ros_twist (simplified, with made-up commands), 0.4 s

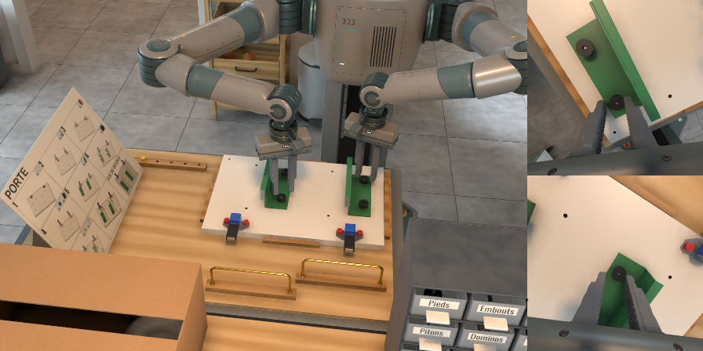R 518 -192 871, 0 0 -100, 37 -93 -1, 30. L 429 19 865, -1 0 -100, -35 -94 0, 30. Base. Camera 1725 -68 1935, -76 -11 -65, -13 99 -1

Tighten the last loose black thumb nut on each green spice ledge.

right_twist: {linear: {x: -0.048, y: 0.006, z: 0.004}, angular: {x: 0.00, y: -0.01, z: 2.10}}
right_gripper: {position: 0.030}
left_twist: {linear: {x: 0.044, y: 0.010, z: 0.012}, angular: {x: 0.02, y: 0.02, z: 2.15}}
left_gripper: {position: 0.030}
cmd_vel: {linear: {x: 0.000, y: 0.000}, angular: {z: 0.000}}
